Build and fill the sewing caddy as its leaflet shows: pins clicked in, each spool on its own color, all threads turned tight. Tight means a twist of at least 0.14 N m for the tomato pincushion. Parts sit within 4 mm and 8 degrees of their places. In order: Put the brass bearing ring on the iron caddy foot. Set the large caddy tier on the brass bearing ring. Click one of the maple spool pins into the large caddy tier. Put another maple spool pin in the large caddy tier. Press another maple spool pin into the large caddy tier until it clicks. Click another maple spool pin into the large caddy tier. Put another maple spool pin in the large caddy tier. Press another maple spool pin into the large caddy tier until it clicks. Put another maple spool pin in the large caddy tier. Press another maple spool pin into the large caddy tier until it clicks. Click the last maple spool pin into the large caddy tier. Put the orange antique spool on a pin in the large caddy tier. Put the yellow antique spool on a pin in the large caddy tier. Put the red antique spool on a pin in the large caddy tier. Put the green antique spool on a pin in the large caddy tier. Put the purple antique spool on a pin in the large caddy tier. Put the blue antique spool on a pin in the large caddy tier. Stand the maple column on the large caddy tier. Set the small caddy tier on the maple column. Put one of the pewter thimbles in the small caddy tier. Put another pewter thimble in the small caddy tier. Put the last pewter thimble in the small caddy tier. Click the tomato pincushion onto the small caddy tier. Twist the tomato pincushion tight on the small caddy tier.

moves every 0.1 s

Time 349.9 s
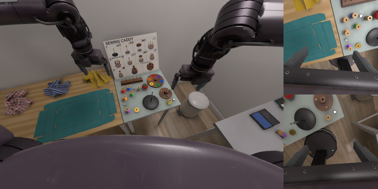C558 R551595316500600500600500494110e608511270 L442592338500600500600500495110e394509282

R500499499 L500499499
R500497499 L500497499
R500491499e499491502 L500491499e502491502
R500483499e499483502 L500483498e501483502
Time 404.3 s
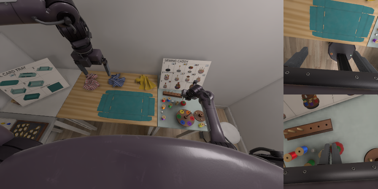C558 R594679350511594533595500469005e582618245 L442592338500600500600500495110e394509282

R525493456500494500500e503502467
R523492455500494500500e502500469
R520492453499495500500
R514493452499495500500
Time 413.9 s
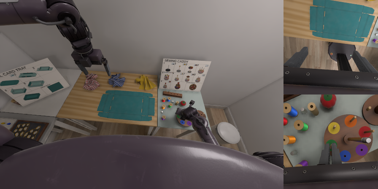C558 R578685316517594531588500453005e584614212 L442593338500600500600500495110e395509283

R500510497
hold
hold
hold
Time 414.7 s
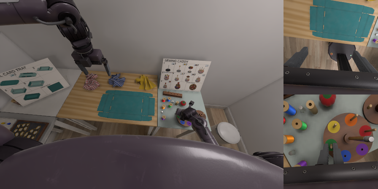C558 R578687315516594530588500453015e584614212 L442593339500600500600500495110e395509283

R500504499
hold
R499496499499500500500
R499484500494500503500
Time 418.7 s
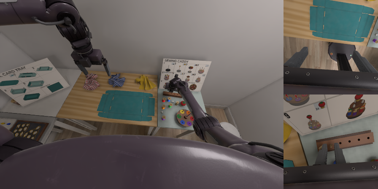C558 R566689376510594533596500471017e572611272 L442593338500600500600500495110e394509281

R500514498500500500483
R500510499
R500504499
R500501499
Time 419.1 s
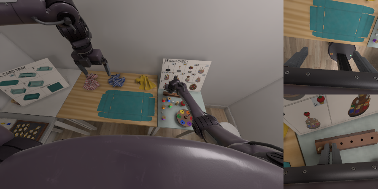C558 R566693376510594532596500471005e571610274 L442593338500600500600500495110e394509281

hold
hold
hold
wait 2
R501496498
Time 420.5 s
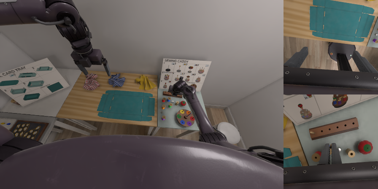C558 R570678359512594532594500465005e577617256 L442592338500600500600500495110e394509281

R513485451500507500500
R512486452500508500500
R512486452499509500500
R513486451499509500500
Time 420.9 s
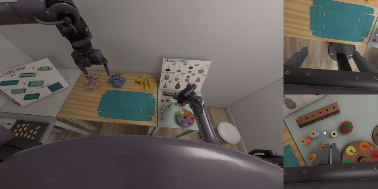C558 R575671338516594530589500454005e577621236 L442592338500600500600500495110e394509282

R513486452500509500500
R514486452500509500500
R515486452500508500500
R519486454499508500500
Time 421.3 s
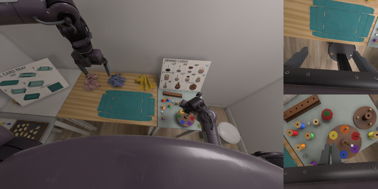C558 R581665317519594529582500443005e573620216 L442592338500600500600500495110e394509282

R522486458499508500500
R525490465500507500500
R526496472500506500500
R522510479500505500500
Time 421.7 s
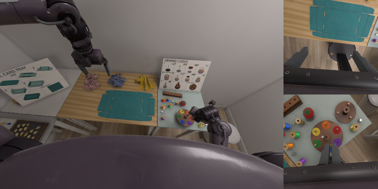C558 R591662304522594526576501436005e560618204 L442593338500600500600500495110e395509283

R517523485500505499500e528489485
R511532491500504499500e544486487
R506535495500503500500e539487494
R502528498e526491499
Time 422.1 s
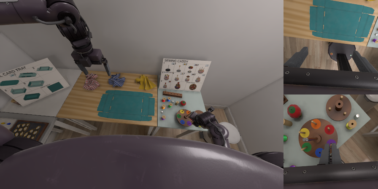C558 R596676300524594524572499431005e574612199 L442592339500600500600500495110e394509282

R500517499500501500500e514495501
R498507499e506499502
Re502500501
hold
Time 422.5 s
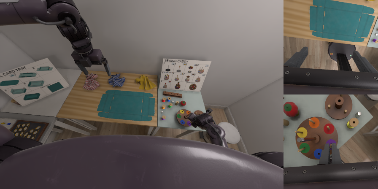C558 R596679300524594524572499430005e579611199 L442593338500600500600500495110e395509282

hold
R500505499
R500511499
R500511499
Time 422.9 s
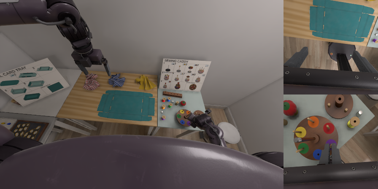C558 R596683300524594524572499430005e580610199 L442593338500600500600500495110e394509282

R500508499
R500506499
R499507498
R499509498
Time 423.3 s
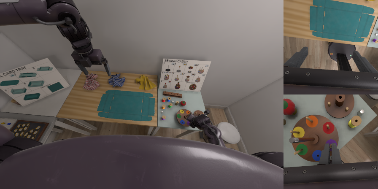C558 R596685300525594525572500430004e582610200 L442593339500600500600500495110e395509283

R500511497
hold
R500508497
R500507497499500501500
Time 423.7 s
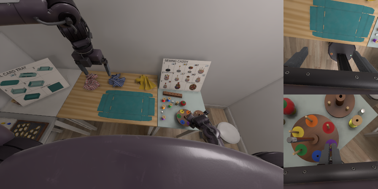C558 R596686300525594525572500430005e583610200 L442593339500600500600500495110e395509283

hold
R500506497499500501510
R500506497499500501509
hold
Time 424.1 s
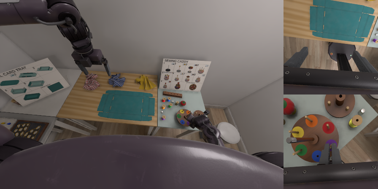C558 R596686301524594525571500430005e582610200 L442593339500600500600500495110e395509283

hold
hold
hold
R499496499499500501500
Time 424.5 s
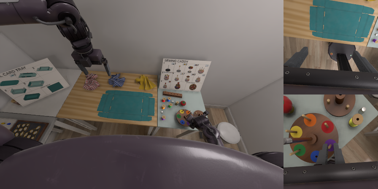C558 R596688299524594524571500430014e582610200 L442593338500600500600500495110e394509282

R499485501495500505500
R501474502491500509500
R498481503490500509500
R492494506492500507500
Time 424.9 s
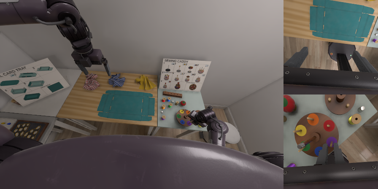C558 R595680301512598513571500430014e562620211 L442593339500600500600500495110e395509283

R493502505495500504500
R497506501498500502500
R500508498
R500509497
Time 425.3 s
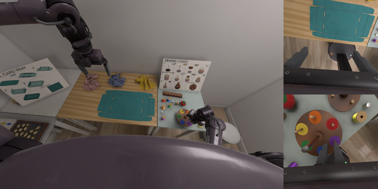C558 R594683302510599510572500430014e558622216 L442593338500600500600500495110e394509282

R499510497
R499514497
R500513498
hold
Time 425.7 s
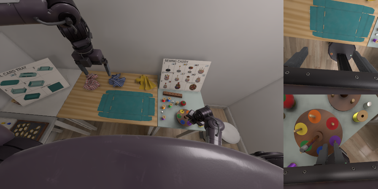C558 R594684303511599510572500430014e562621215 L442593339500600500600500495110e395509283

hold
hold
R501499498
R501490499500500501504
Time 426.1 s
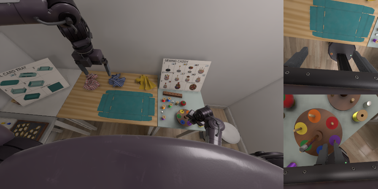C558 R594684302510599510571500430014e560621216 L442593339500600500600500495110e395509283

R495483506501499500500
R484483512501497500500
R472490522502495499500
R466497531502493498500
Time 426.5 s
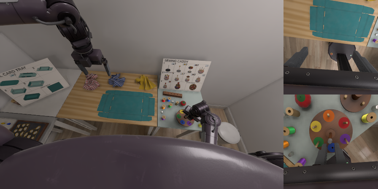C558 R585678310511599512576500434018e558622218 L442593338500600500600500495110e395509282

R469502538502491498500
R474503544503490498500e530501533
R479503547504490498500
R482502548504489498500
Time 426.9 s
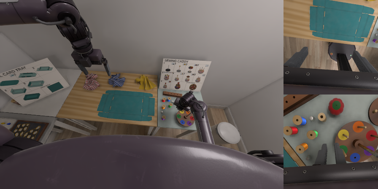C558 R574680330512598518584499446018e571622230 L442593338500600500600500495110e394509282

R483501548505489498500
R484501548505489498500
R484502548504489499500
R484502549504489499500
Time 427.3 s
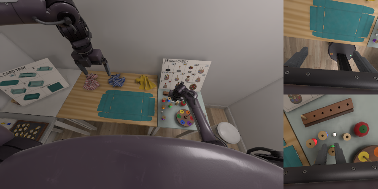C558 R567681352511596526592499461018e576619249 L442592338500600500600500495110e394509282

R484502549505489499500
R484502548505490499500
R485505544504492500500
R486507537503494500500
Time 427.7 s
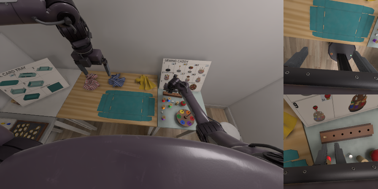C558 R560683372509594532597500474018e575613267 L442593338500600500600500495110e394509281

R490508524
R495507512
R498504503
hold
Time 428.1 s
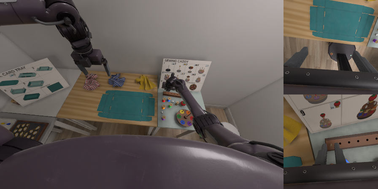C558 R559686377509594533597500476018e572609274 L442593338500600500600500495110e394509281

hold
hold
R500503499
R500508499500499500500
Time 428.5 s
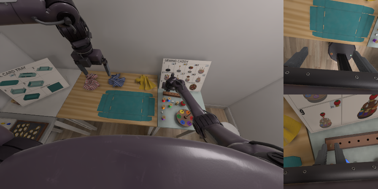C558 R559687377508594533597500476018e571609275 L442593338500600500600500495110e394509281

R500512499
R500513499500500500482
R500509498
R501505498
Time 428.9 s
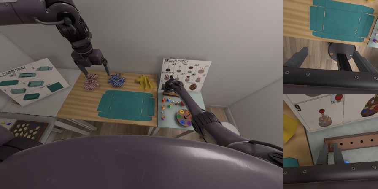C558 R558692377508594533597500476006e570609276 L442593338500600500600500495110e394509281

hold
hold
hold
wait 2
R500497498
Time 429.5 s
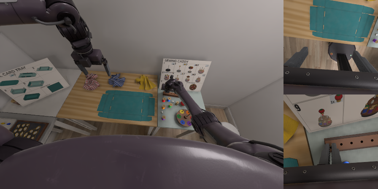C558 R559692378508594533597500476005e570609277 L442593338500600500600500495110e394509282

R500493498
R501488499
R501484497
R502479491500501500500
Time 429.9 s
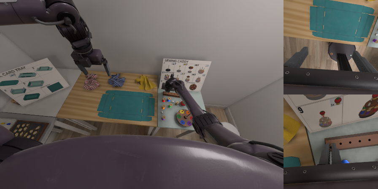C559 R559688377508594533597500476005e571610274 L442593338500600500600500495110e394509281

R503476483500502500500
R506480469500503500500e514512472
R509486457500505500500e515514462
R510491450500506501500e513514456
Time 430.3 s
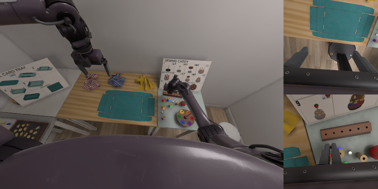C558 R561680365510594533596500471005e577615261 L442593338500600500600500495110e394509281

R510495449500507501500
R509497449500507500500
R509498449500507500500
R510498449499508500500
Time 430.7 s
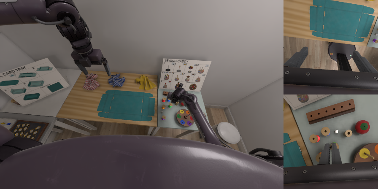C558 R565678343513594532592501462005e582619240 L442592338500600500600500495110e394509282

R510497450499508500500
R512497450500508500500
R514497451500507500500
R519497453500507500500
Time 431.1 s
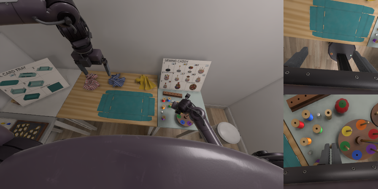C558 R570676321516594530587501451005e586616219 L442592338500600500600500495110e394509282

R523498457500506500500
R526501464500505499500e510483469
R526504472499504499500e509485478
R519507483
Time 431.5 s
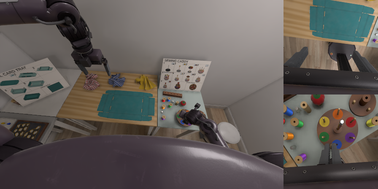C558 R580677305519594529583500444005e590608204 L442592338500600500600500495110e394509283

R509509492500501500500
R503506496
hold
R500499499
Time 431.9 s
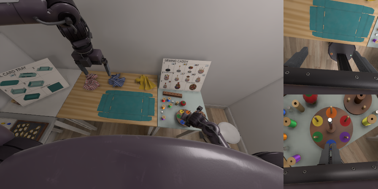C558 R583679303519594528582500443005e592606203 L442593338500600500600500495110e394509282

hold
R500501499
R499506499
R499511500
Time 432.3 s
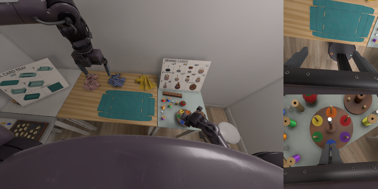C558 R583680303519594528582500443005e592606203 L442593338500600500600500495110e394509282

R500510500
R500508499
R499507498
R499507497
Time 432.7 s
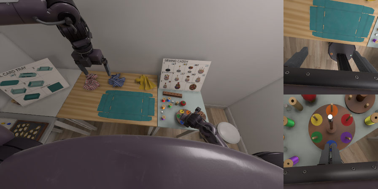C558 R583684303520594529582500443005e594605205 L442593338500600500600500495110e394509282

R499511497
R500514497
hold
hold
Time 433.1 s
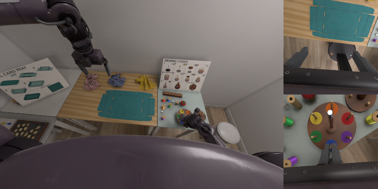C558 R583686303520594529582500443005e596605206 L442593339500600500600500495110e395509283

hold
hold
R500501498
R500495498
R500489499
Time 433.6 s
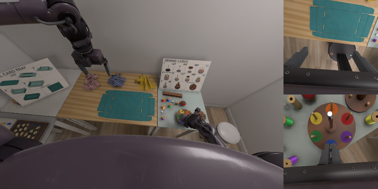C558 R582684303519594528583500444005e594605204 L442593339500600500600500495110e394509282

R500485498
R500490497
R499496499
R500499500
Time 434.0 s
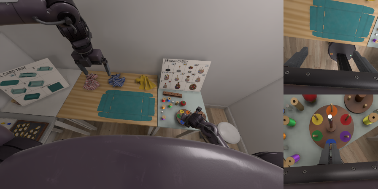C558 R583681303519594528582500443005e593606203 L442592338500600500600500495110e394509283

hold
hold
hold
R499505499
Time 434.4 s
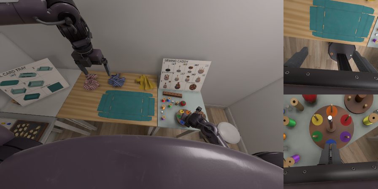C558 R583681302519594528582500443005e593606203 L442593338500600500600500495110e394509282

R499511499
R499511499
R500508499
R500506498e504500505
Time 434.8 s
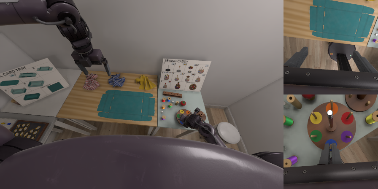C558 R582686302519594528582500443005e594605205 L442593338500600500600500495110e394509282

R499506498e504500504
Re501501503
hold
hold
R500507498
